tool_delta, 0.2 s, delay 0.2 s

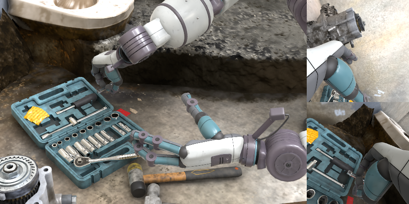R -128 756 1131, -3 99 11, -68 -10 72, 0, tips 24 44 133, 28 68 135, 9 56 79. L 38 532 687, -69 -13 72, 72 -25 65, 119, tips 21 13 152, 30 -130 154, 6 -130 154. Camera 856, 2 58 81, 100 -3 0

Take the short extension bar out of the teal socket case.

R465434495505504464500t501503499i501497499m500500500 L499500500500500500500
